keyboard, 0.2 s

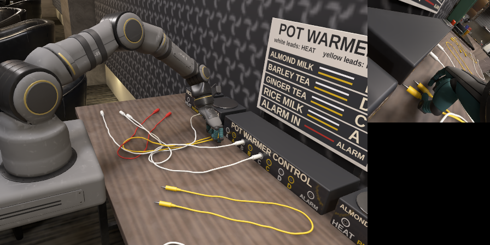R 123 476 841, 6 99 14, 41 10 -91, 11, tips 15 23 90, 15 56 92, 5 36 62. Base. Camera 1301, 2 45 90, 100 -5 0

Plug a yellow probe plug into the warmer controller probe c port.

> f3
